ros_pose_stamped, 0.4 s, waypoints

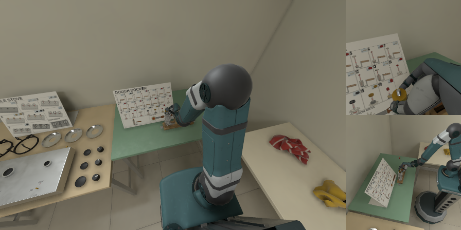R 549 104 185, 45 59 -67, 80 -60 0, 14, tips 15 26 124, 15 65 125, 7 45 63. Base. Head -10 50. Camera 16 159 778, 63 -11 -77, -17 -98 0
pose: {position: {x: 0.5492, y: 0.1035, z: 0.1853}, orientation: {x: -0.816, y: -0.411, z: -0.363, w: 0.180}}
gripper: {position: 0.0142}
thumb: {thumb_x: 0.0148, thumb_y: 0.0257, thumb_z: 0.1242}
index: {index_x: 0.0151, index_y: 0.0651, index_z: 0.1253}
middle: {middle_x: 0.0067, middle_y: 0.0447, middle_z: 0.0628}
base: {forward: 0.0000, left: 0.0000, turn_left: 0.000}
head: {pan: -0.174, tilt: 0.874}

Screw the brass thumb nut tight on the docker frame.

pose: {position: {x: 0.5505, y: 0.1069, z: 0.1876}, orientation: {x: -0.753, y: -0.646, z: -0.098, w: 0.078}}
gripper: {position: 0.0221}
thumb: {thumb_x: 0.0139, thumb_y: 0.0201, thumb_z: 0.1242}
index: {index_x: 0.0151, index_y: 0.0699, index_z: 0.1253}
middle: {middle_x: 0.0067, middle_y: 0.0448, middle_z: 0.0627}
base: {forward: 0.0000, left: 0.0000, turn_left: -0.001}
